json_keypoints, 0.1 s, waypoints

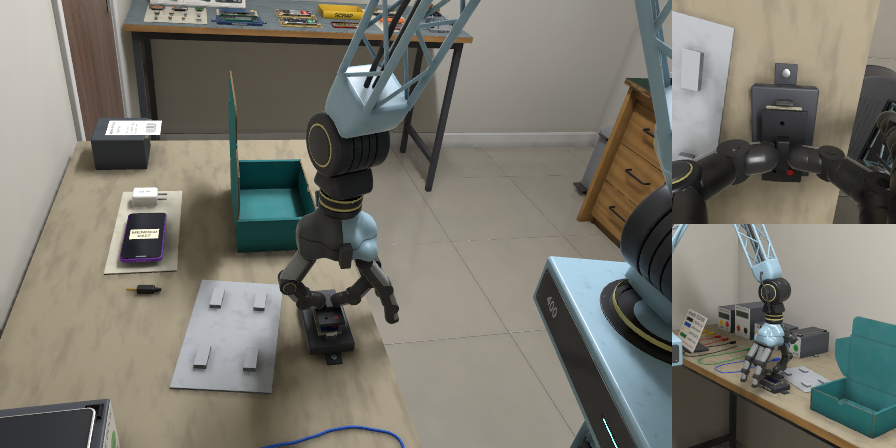R 471 -138 50, 0 1 -100, -98 -22 0, 7, tips 0 -17 158, 30 96 176, 0 13 160, -30 95 176. Base. Camera 504 498 624, -4 -83 -55, -100 -1 9
{"arm": {"points": [470.3, -138.2, 170.4, 483.7, -134.6, 50.4, 457.6, -140.5, 50.3], "thumb": [0.0, -17.3, 157.5], "index": [30.3, 95.6, 176.3], "middle": [0.0, 12.7, 159.7], "ring": [-30.3, 94.8, 176.0]}, "base": [0.0, 0.0, 0.000]}

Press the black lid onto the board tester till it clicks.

{"arm": {"points": [470.0, -137.7, 169.5, 480.0, -134.9, 49.5, 460.5, -139.3, 49.5], "thumb": [0.0, -12.1, 155.2], "index": [30.3, 95.4, 176.4], "middle": [0.0, 3.7, 155.3], "ring": [-30.3, 94.9, 175.9]}, "base": [0.2, 0.0, 0.000]}
